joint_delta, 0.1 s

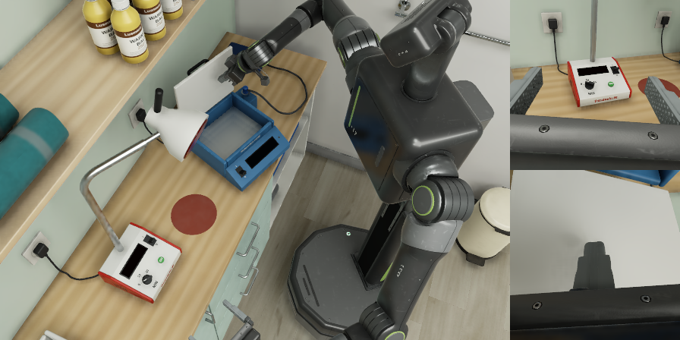R joints -20 73 125 26 -68 75, 404 -528 274, 54 -38 -75, 58 81 0, 0. L joints 20 28 66 -66 63 -92, 625 259 252, 54 -84 -7, -84 -54 -5, 110. Torso joints 890. Camera 602 582 1425, -15 -52 -84, -96 27 0

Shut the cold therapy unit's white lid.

R624442508532374435501 L500500499500501500500
